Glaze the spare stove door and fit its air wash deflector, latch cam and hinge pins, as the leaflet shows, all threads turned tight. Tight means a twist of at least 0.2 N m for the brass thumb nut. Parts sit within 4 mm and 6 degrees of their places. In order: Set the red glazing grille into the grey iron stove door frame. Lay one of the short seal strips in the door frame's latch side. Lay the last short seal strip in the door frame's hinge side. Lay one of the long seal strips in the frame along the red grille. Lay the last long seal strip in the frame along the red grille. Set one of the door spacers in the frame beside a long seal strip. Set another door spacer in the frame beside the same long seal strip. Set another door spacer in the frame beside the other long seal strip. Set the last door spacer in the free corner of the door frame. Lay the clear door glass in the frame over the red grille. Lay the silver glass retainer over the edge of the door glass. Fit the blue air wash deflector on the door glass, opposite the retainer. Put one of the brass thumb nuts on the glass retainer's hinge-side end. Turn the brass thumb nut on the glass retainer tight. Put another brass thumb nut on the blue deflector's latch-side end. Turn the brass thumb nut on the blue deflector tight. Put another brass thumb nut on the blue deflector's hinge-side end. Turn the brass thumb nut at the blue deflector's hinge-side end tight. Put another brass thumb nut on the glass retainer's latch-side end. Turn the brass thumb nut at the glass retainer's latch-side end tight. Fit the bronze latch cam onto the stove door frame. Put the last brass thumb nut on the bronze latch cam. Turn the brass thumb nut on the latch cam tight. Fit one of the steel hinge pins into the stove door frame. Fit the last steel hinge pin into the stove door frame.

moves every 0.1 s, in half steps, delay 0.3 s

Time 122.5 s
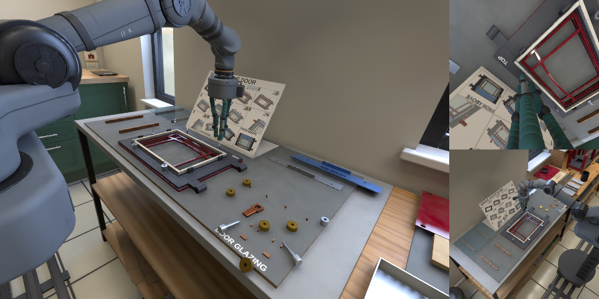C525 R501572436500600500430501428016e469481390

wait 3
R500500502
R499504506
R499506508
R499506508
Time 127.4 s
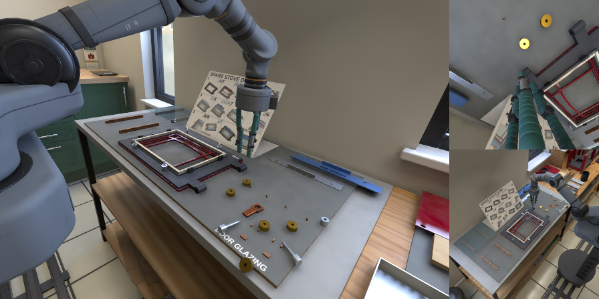C525 R527574405500600500430500428030e484476373

R567500413e541506452
R567500413
R565500413
R565500413
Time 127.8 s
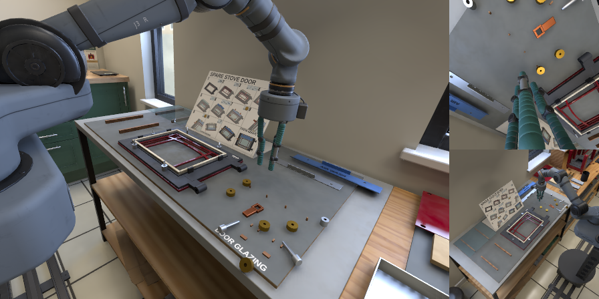C525 R541573387500600500430500428030e494475362

R565500411
R563500413
R564502417
R553514430
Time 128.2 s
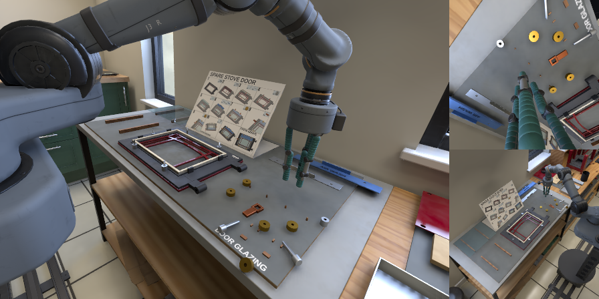C525 R555573368499600500430500428030e504477351

R539526450
R521528474
R507524489
R502516498
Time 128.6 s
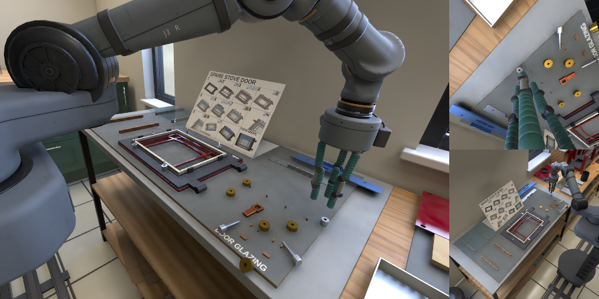C525 R567576353499600500430500428030e514481342

R500510500
hold
R500502500
hold
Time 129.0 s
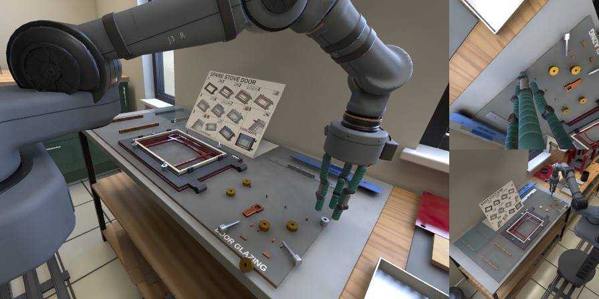C525 R568580352500600500430500428030e516483342

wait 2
R500516502
R498530502
R498536502
R500530500
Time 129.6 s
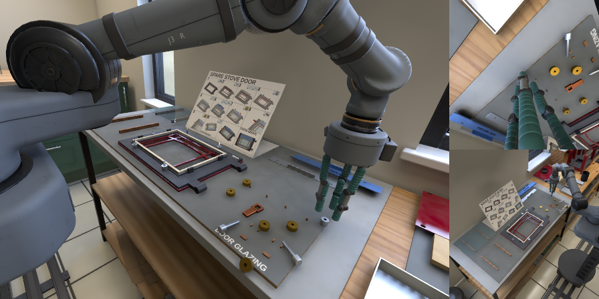C525 R568581352500600500430500428030e516484342

R500518500
R502506500
hold
R500500500500500498470
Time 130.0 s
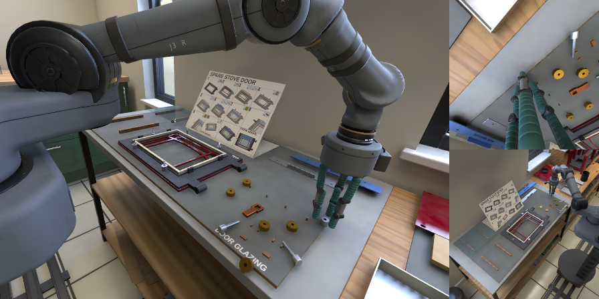C525 R568588352499600500430500428030e517487342

hold
R498500500500500500500
R500500500
hold
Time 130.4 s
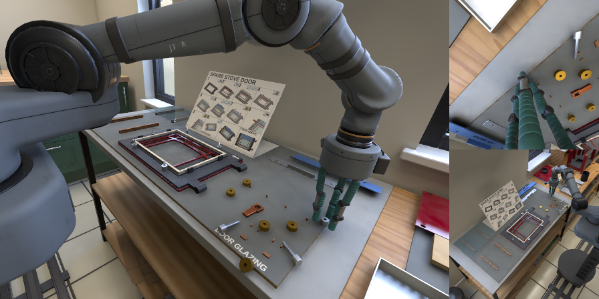C525 R568588352500600500430500429024e516487342

hold
hold
hold
hold
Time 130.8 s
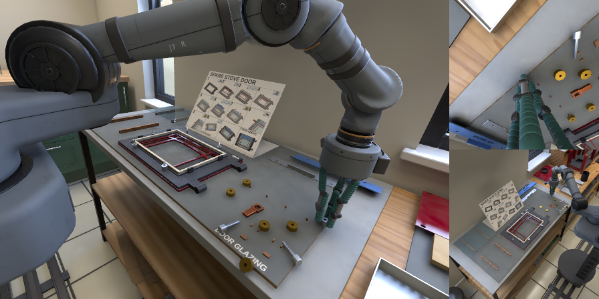C525 R568588352500600500430500429016e517487342

hold
R500482500
R500460500
R502436502
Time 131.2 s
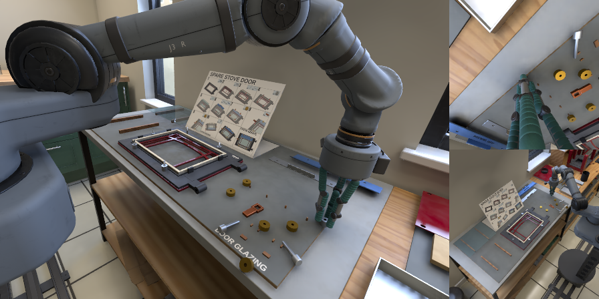C525 R568588352500600500430500429016e517487342

R507426505
R532440519
R555468528
R555490530
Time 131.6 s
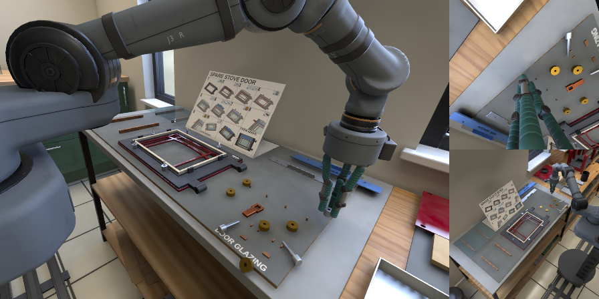C525 R569576353501600500430501428016e515480342

R542500522
R521500512
hold
hold
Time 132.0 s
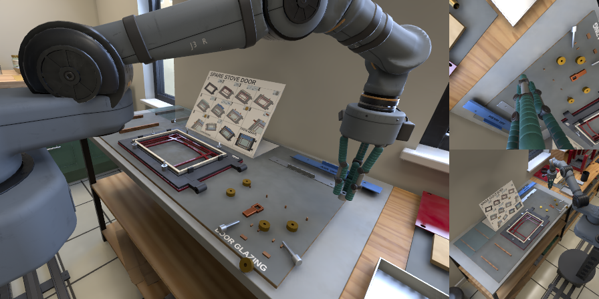C525 R579571358499600499430499428016e524487342

hold
B500502500
B500506500
B500513500
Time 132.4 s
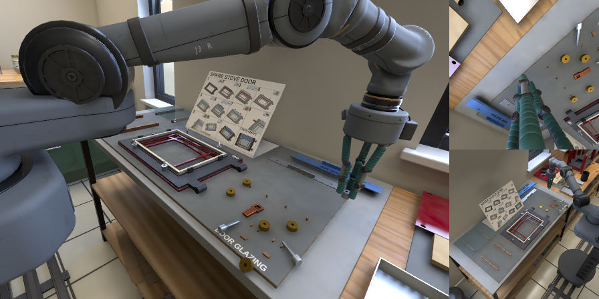C525 R580571359500600500430500429016e524487342

B500521500
B500528500
B500535500
B500541500
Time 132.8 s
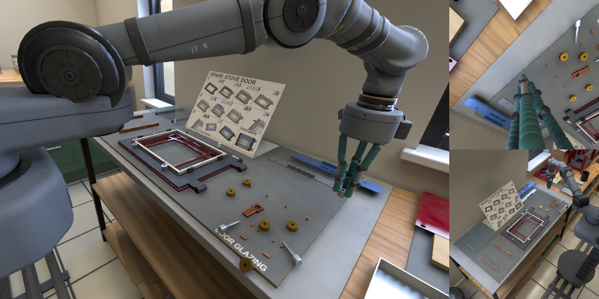C525 R577572361500600500430500429016e522487344

B500546500
B500551500
B500556499
B500561499
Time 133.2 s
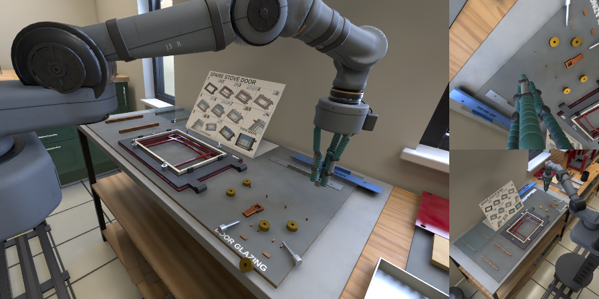C525 R564572374500600500430500429016e508487358

B501565500
B501568500
B500570500
B500572500
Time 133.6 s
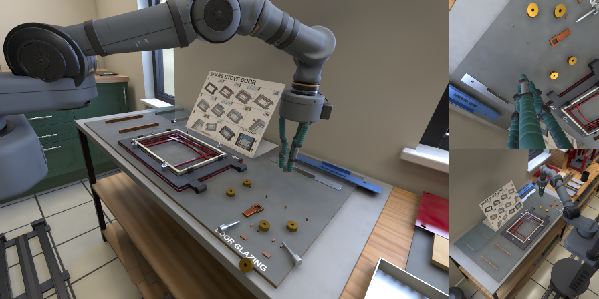C525 R545571392500600500430500429016e490487376

B500573500
B500573500
B500573500
B500571499
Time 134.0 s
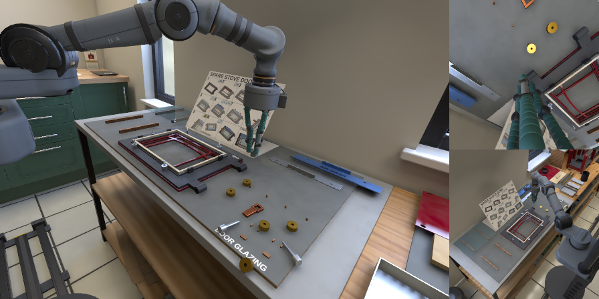C525 R523571413500600500430500429016e468487397

B501570499
B501567500
B500564500
B499561500
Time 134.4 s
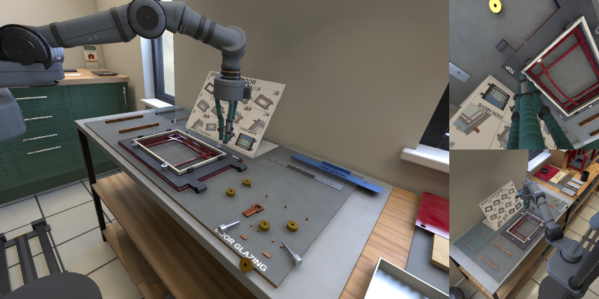C525 R501571435500600500430500429016e446487419

B500556500
B501551500
B500545500
B500540500
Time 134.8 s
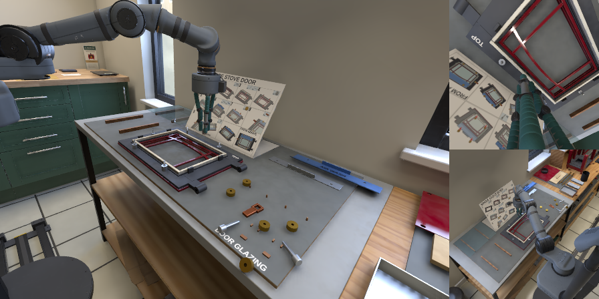C525 R482571453500600500430500429016e427487437

B500534500
B500527500
B500520500
B500513499
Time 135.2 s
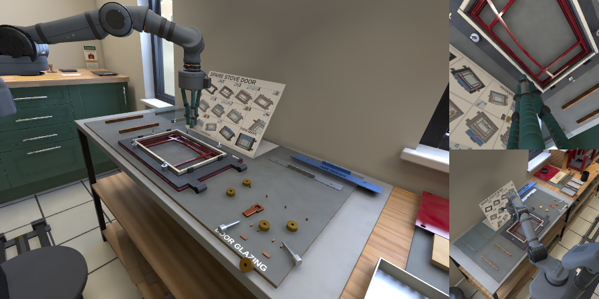C525 R470571466500600500430500429016e414487449

B500506499
hold
hold
hold
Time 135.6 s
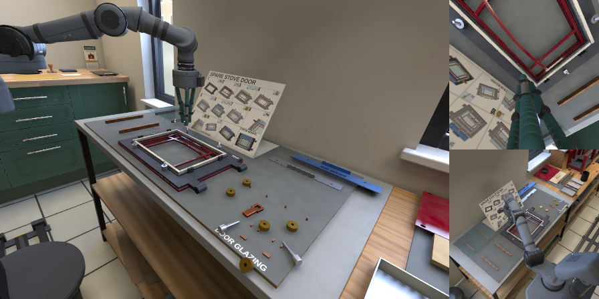C525 R465571470500600500430500429016e410487454

hold
R499502506
R497504510
R497504510
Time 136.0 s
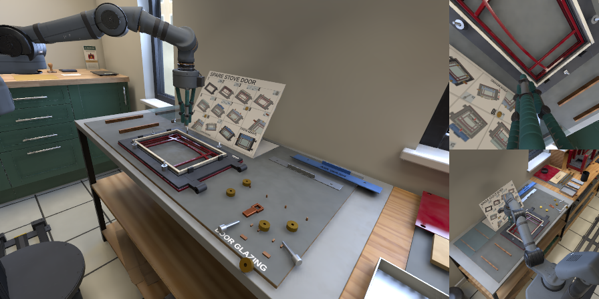C525 R465571469500600500430500429016e410487453

R499502506
hold
hold
hold
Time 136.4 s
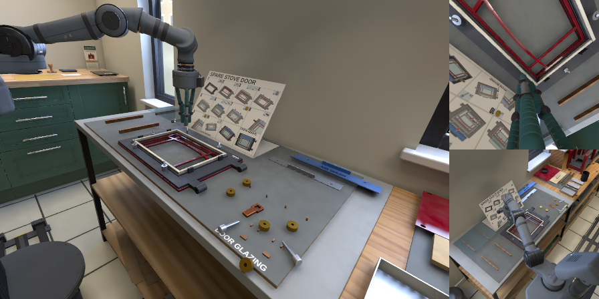C525 R465572471500600500430500429016e410488455

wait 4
R500502502
R501504506
R501504510
R501504510
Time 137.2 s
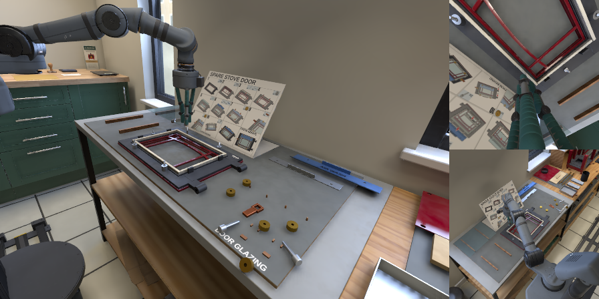C525 R465572471500600500430500429016e410488455

R501506510
R503506510
R503506508
R502508504
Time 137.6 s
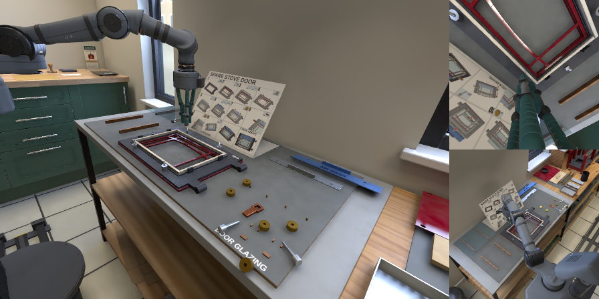C525 R465573473500600500430500429016e410490456

R500510504
R500510502
R500510502
R500510500
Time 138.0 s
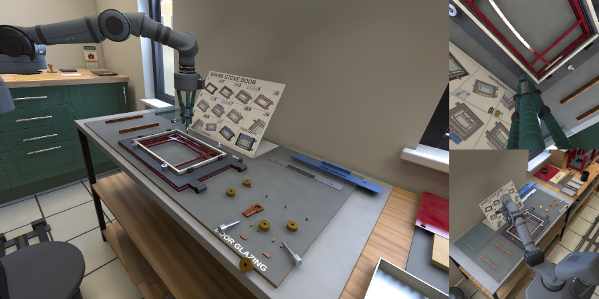C525 R465575475500600500430500429016e411491456

R500510500
R500512500
R500512500
R500510500
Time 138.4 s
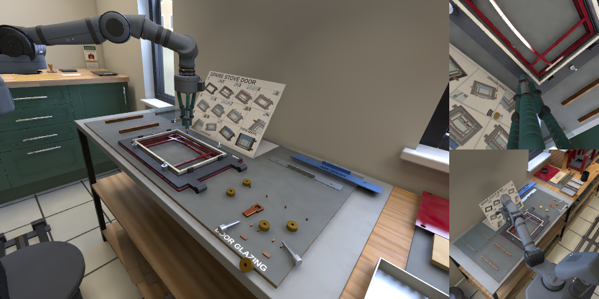C525 R466577475500600500430500429016e411493456

R500510500
R500512500
R500516500
R502502500
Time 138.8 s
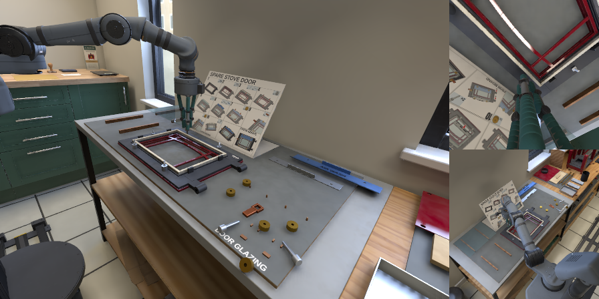C525 R466579475500600500430500429016e411494457

hold
hold
hold
hold
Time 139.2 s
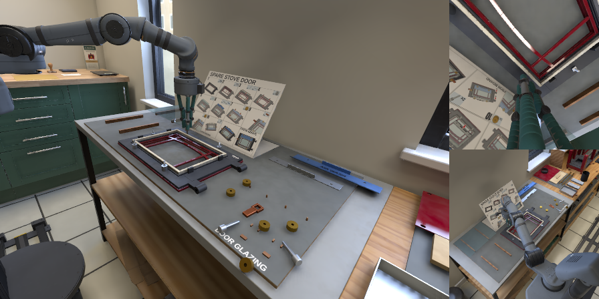C525 R466579475500600500430500429016e411494456

hold
hold
R500502500
R500504500
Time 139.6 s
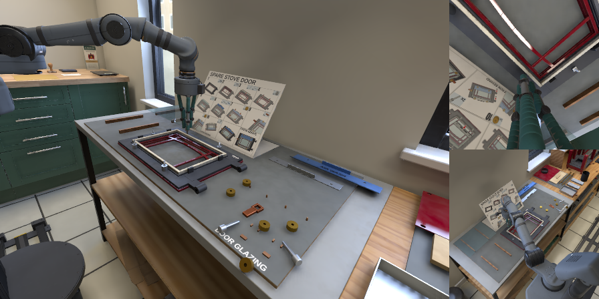C525 R466579475500600500430500429016e411494456

R500506502
R498506502
R498506500
R498506500
